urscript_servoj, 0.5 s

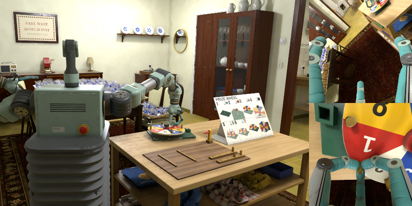R joints -66 143 2 51 -39 70 53, 541 -561 47, 1 -1 -100, 11 99 -1, 7, tips 0 -11 131, 10 5 131, -10 6 131. L joints 33 59 11 106 -94 102 -165, 436 310 297, 39 -85 -35, -92 -33 -21, 142, tips 0 82 147, 71 -41 147, -71 -41 147. Torso joints 298. Base. Camera -1226 -270 572, 97 -9 -20, -8 -100 2
servoj([-1.1508, 2.4892, 0.0354, 0.8902, -0.6785, 1.2244, 0.9195]) # right
rq_move(243) # right
set_thumb([0.000, -0.011, 0.131]) # right
set_index([0.010, 0.005, 0.131]) # right
set_middle([-0.010, 0.006, 0.131]) # right
servoj([0.5746, 1.0323, 0.1956, 1.8518, -1.6332, 1.7760, -2.8817]) # left
rq_move(0) # left
set_thumb([0.000, 0.082, 0.147]) # left
set_index([0.071, -0.041, 0.147]) # left
set_middle([-0.071, -0.041, 0.147]) # left
set_torso([0.298])
set_base([0.000, 0.000, 0.0000])

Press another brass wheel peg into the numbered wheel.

servoj([-1.1493, 2.4896, 0.0334, 0.8856, -0.6792, 1.2399, 0.9115]) # right
rq_move(255) # right
set_thumb([0.000, 0.002, 0.121]) # right
set_index([-0.008, -0.005, 0.115]) # right
set_middle([0.008, -0.005, 0.115]) # right
servoj([0.5757, 1.0324, 0.1942, 1.8509, -1.6333, 1.7763, -2.8821]) # left
set_base([0.000, 0.000, 0.0001])
